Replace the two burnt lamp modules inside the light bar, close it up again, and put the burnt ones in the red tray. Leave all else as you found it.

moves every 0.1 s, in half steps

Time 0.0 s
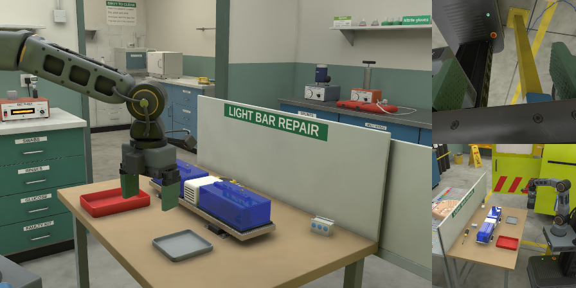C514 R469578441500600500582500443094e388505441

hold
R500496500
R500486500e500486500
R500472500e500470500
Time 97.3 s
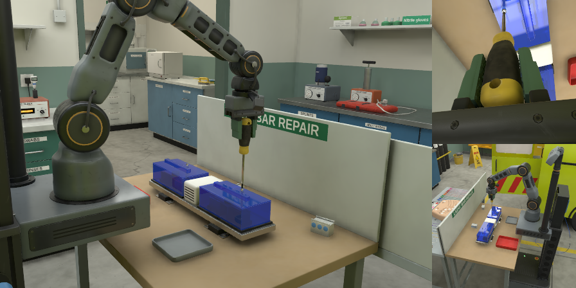C514 R521565532500600500411500455033e452476500

R500504500500570500500
R500508500500518500500
R500508500500456500500
R500504500500408500500
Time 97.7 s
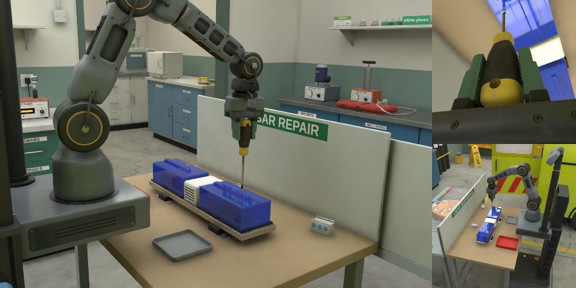C514 R521566532500600500407500462033e453476500

R500504500500386500500
R500504500500382500500
R500504500500380500500
R500504500501380498500
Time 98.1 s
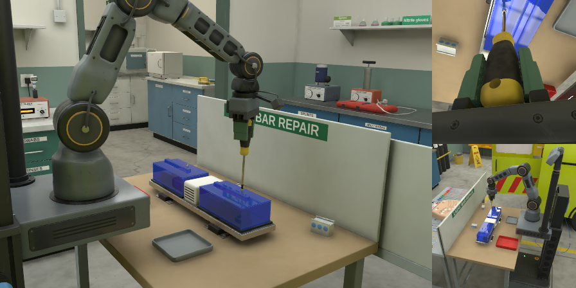C514 R521566532500600500458500409033e453476500

R500504500501378498500
R500504500500380500500
R500504500500380500500
R500504500501380498500
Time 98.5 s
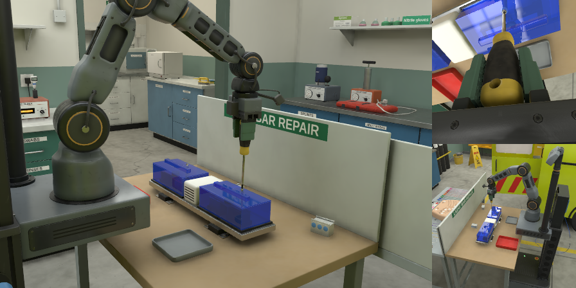C514 R521566532500600500552500415033e453476500

R500504500501380498500
R502504501500380500500
R502504501500380500500
R500504500501380498500
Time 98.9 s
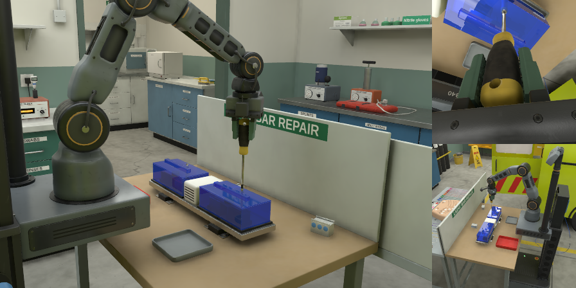C514 R521566532500600500599500485033e453476500

R500504500501380498500
R502504501501380498500
R502504501500378500500
R502504501501378498500
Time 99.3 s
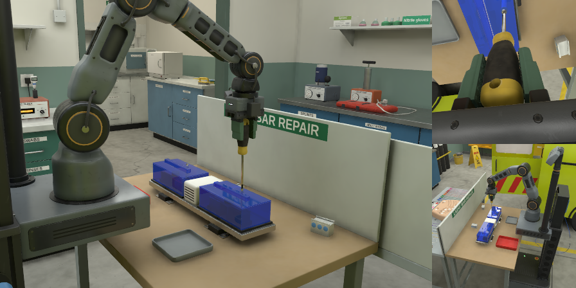C514 R521566532500600500575500566033e453476500

R500504500501380498500
R500504500501380498500
R502504501500380500500
R502504501500388500500
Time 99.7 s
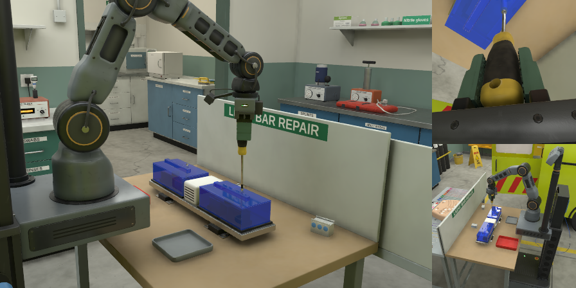C514 R521565532500600500498500600033e453476500

R499504502500428500500
R500504500501472498500
R500504500
hold
R500502500
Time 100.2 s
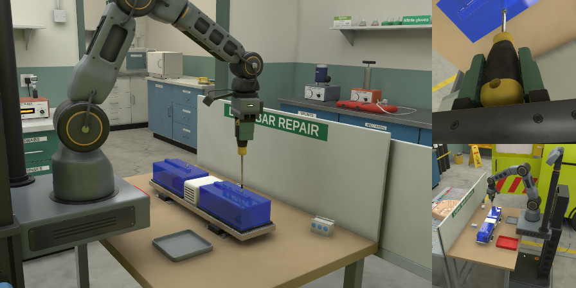C514 R521565532500600500477500597033e453476500

R500498500
R500492500500506500500
R500492500500548500500
R500496500500592500500
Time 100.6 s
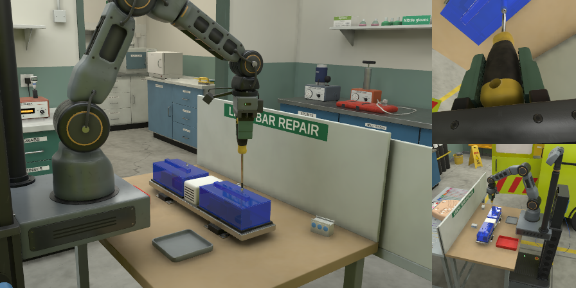C514 R521564532500600500501500600033e452476500

R500500500502612501500
R500500500502616501500
R500500500499618502500
R500498500499618502500
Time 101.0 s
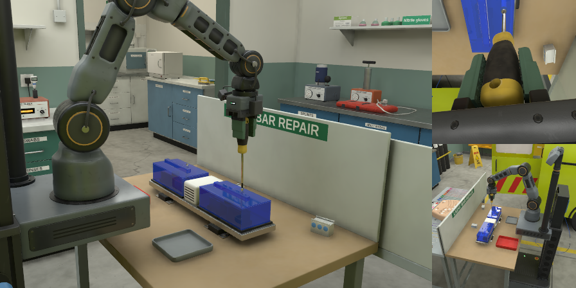C514 R521565532500600500576500565033e452476500

R500500500500618500500
R498500499500618500500
R500500500500618500500
R500498500502618501500
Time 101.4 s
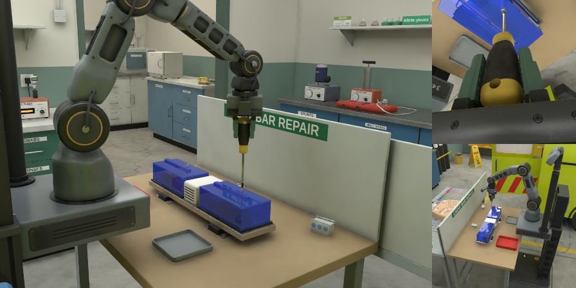C514 R521565532500600500599500483033e452476500

R500498500502618501500
R500500500500618500500
R499500502499618502500
R499500502502618501500
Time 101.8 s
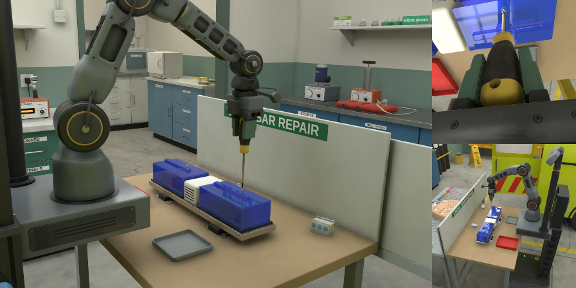C514 R521564532500600500551500414033e452476500

R500500500502618501500
R500500500500618500500
R500500500500618500500
R500498500500618500500
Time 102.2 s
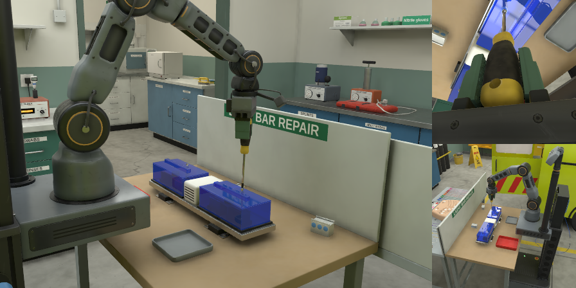C514 R521565532500600500467500406033e452476500

R500498500502620501500
R502500501502620501500
R502500501500618500500
R500500500500610500500
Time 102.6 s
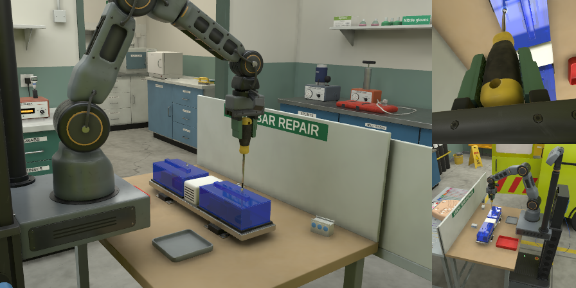C514 R521565532500600500407500464033e452476500

R500504500500570500500
R500510500500518500500
R500508500500456500500
R500504500500408500500
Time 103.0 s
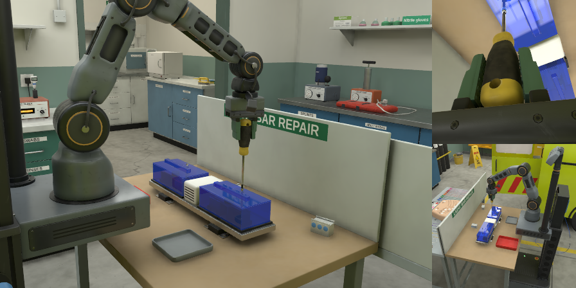C514 R521565532500600500407500462033e453476500

R500502500500386500500
R500502500500380500500
R500502500500380500500
R500502500501380498500
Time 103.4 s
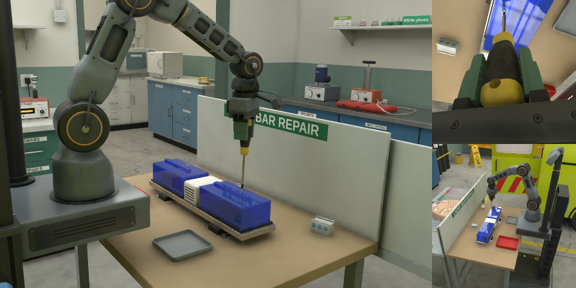C514 R521565532500600500458500409033e453476500

R500502500501378498500
R500502500501378498500
R500502500500380500500
R500502500500382500500
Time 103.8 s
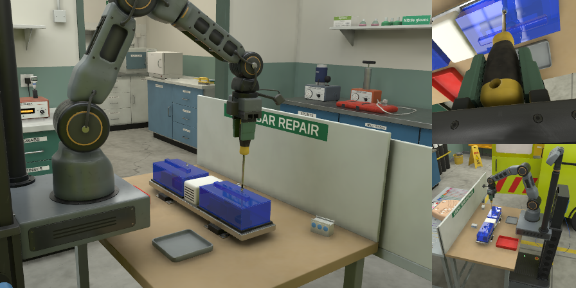C514 R521565532500600500543500410033e453476500

R500502500501382498500
R500502500501380498500
R502502501500380500500
R502502501500380500500
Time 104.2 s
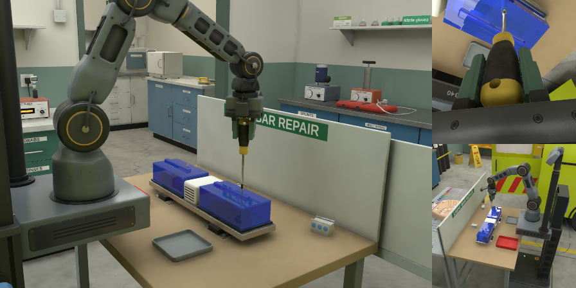C514 R521565532500600500597500475033e453476500

R500502500501382498500
R500502500501382498500
R502502501501382498500
R502502501500382500500
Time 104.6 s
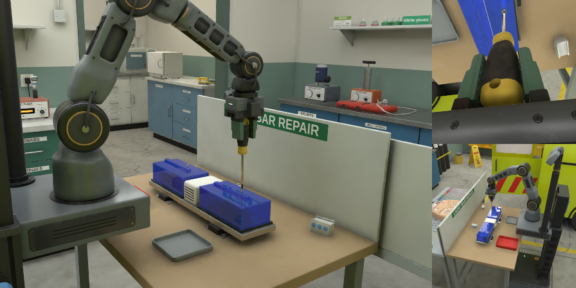C514 R521565532500600500575500566033e453476500

R500502500500382500500
R500502500501382498500
R500502500501382498500
R502502501500388500500
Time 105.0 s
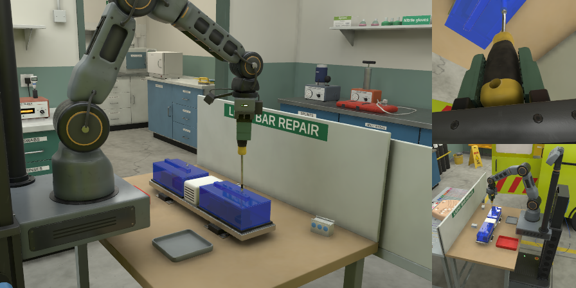C514 R521565532500600500498500600033e453476500

R502502501500430500500
R500502500500474500500
hold
hold
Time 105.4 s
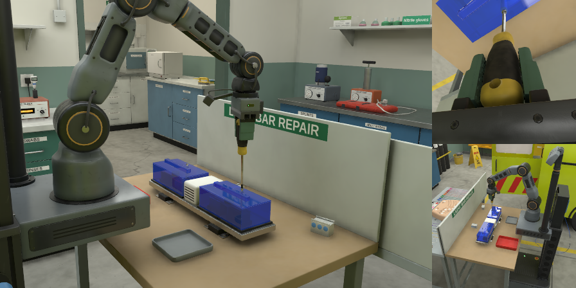C514 R521565532500600500476500597033e453476500

R500498500
R500494500500510500500
R500492500500550500500
R500494500500592500500
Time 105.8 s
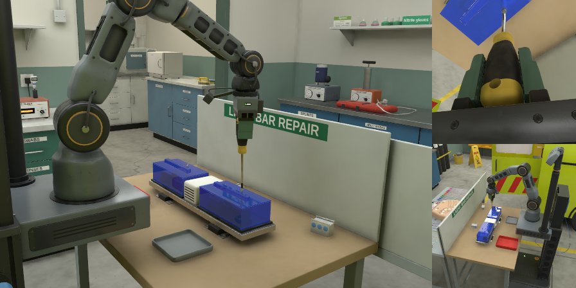C514 R521565532500600500491500600033e452476500

R500498500500614500500
R500500500500618500500
R498500499500618500500
R500500500500618500500
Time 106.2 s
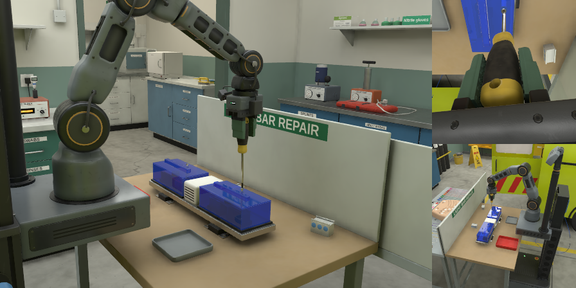C514 R521564532500600500576500564033e452476500

R500500500502618501500
R500500500502618501500
R498498499500618500500
R500498500499618502500
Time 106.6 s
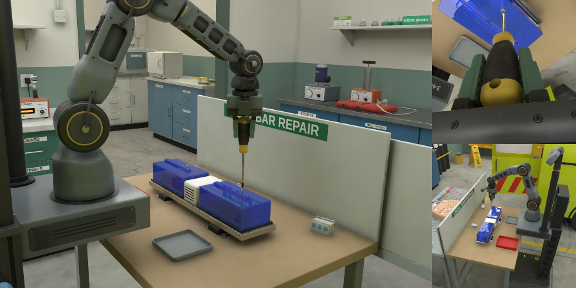C514 R521564532500600500599500483033e452476500

R499500502501618503500
R500500500502618501500
R500500500500618500500
R500500500500618500500
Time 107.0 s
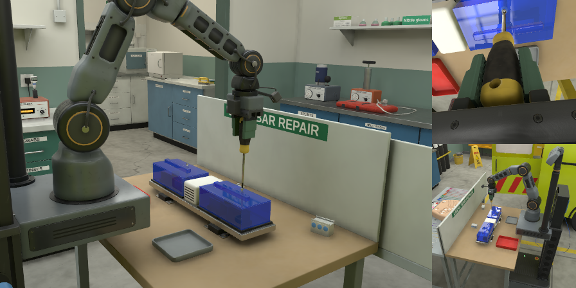C514 R521564532500600500560500420033e452476500

R500500500500618500500
R500498500500618500500
R500498500502618501500
R499500502502618501500
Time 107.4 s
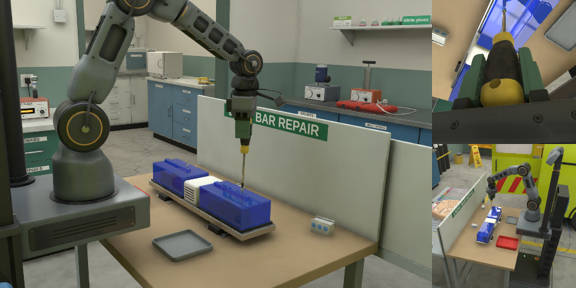C514 R521564532500600500467500406033e452476500

R500500500500618500500
R500500500500618500500
R502500501500618500500
R500500500502610501500
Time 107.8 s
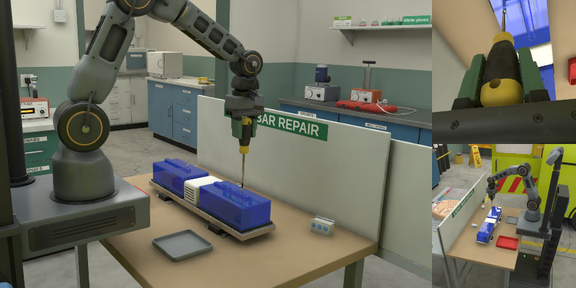C514 R521564532500600500411500455033e452476500

R500504500502570501500
R500508500500520500500
R500508500498456499500
R500504500500408500500
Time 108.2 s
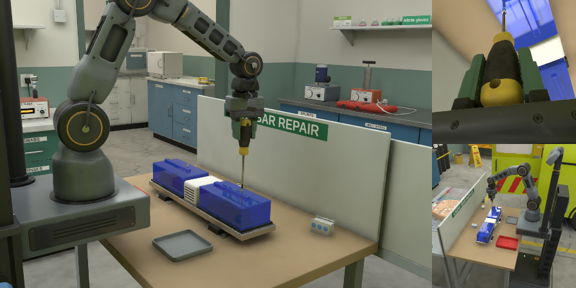C514 R521565532500600500404500471033e453476500

R500504500500386500500
R500504500500380500500
R500504500500380500500
R500504500500380500500
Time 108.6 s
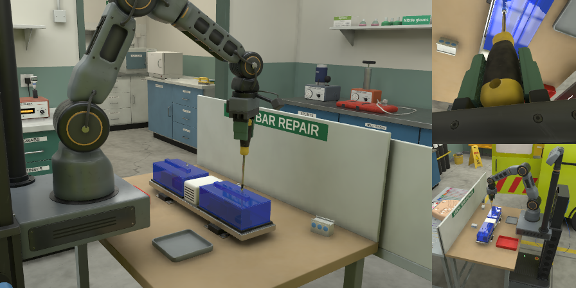C514 R521565532500600500468500405033e453476500

R500504500500380500500
R500504500501380498500
R500502500501380498500
R500502500500380500500
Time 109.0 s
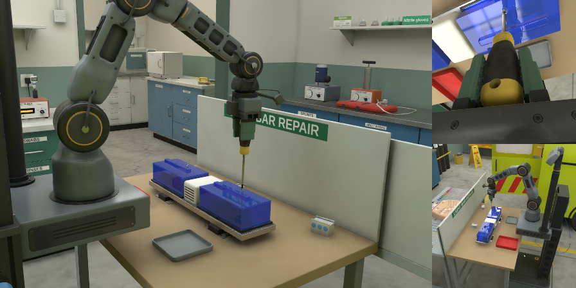C514 R521565532500600500552500415033e453476500

R500502500498380499500
R500502500501380498500
R500502500500380500500
R502502501500382500500
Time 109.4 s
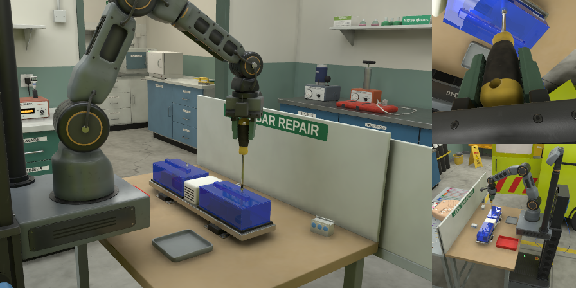C514 R521565532500600500599500486033e453476500

R500502500500382500500
R500502500501382498500
R500502500501382498500
R502502501500382500500
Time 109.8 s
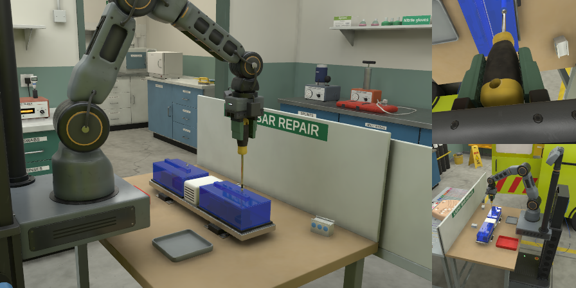C514 R521565532500600500581500558033e453476500

R502502501500382500500
R500502500501382498500
R500502500501382498500
R502502501500390500500
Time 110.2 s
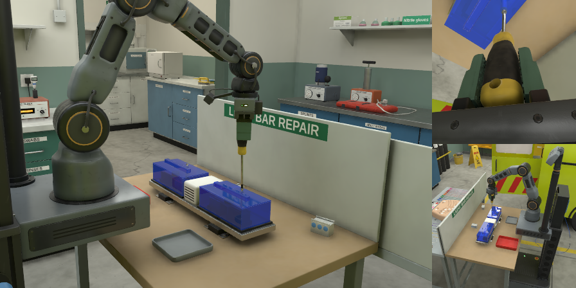C514 R521565532500600500498500600033e453476500

R502502501500430500500
hold
hold
R500502500500500500500
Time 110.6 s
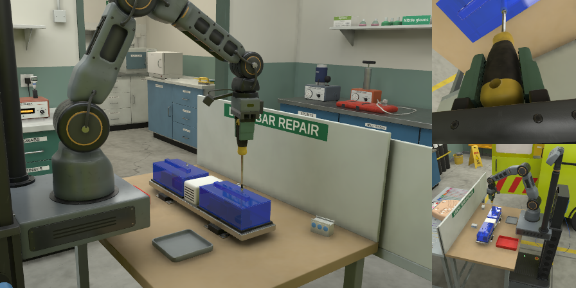C514 R521565532500600500477500597033e453476500

hold
R500500500
R500486500
R496472502
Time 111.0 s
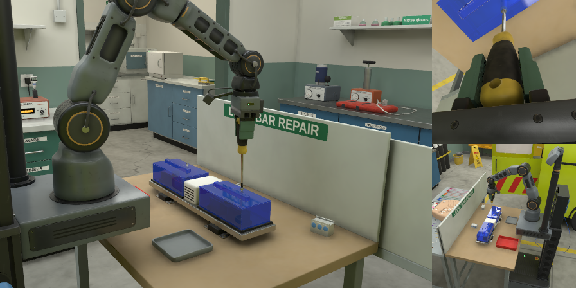C514 R521564532500600500476500597033e452476500

R482470510
R464476520
R433478541
R403480555
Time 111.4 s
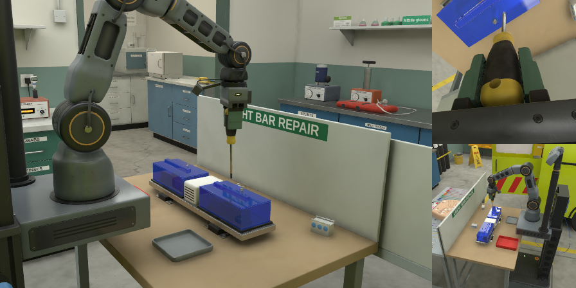C514 R510558538500600500477500597033e446473499

R383486564
R376496565502498501500
R375504562
R372508560
